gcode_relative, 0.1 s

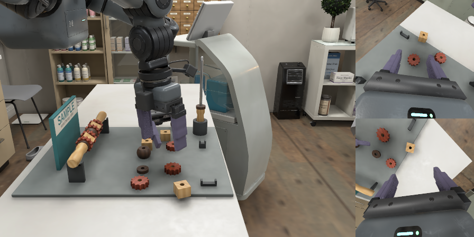R 358 -387 185, 9 0 -100, 71 -70 7, 94. L 372 -207 96, 35 -72 -60, -90 -44 1, 66. Camera 384 -1022 476, 1 93 -36, 100 -1 0

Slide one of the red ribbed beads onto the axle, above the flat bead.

T1 G91 G1 X0.0 Y0.1 Z0.0
T2 G91 G1 X1.2 Y-2.7 Z-5.3
